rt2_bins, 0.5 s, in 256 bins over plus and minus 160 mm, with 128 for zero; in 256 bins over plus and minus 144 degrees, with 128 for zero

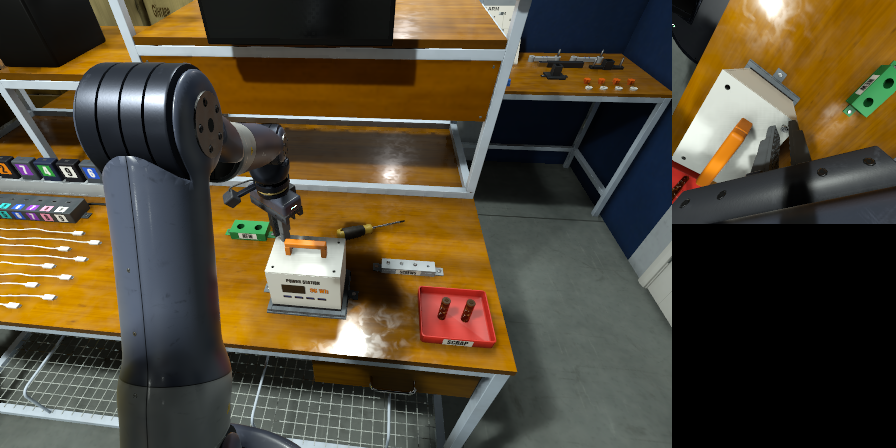R 541 19 152, 1 0 -100, 57 82 0, 15. Base. Camera -9 -187 710, 72 11 -68, 13 -99 -3

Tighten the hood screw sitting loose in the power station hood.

0 128 128 128 128 128 185 221 128 128 128
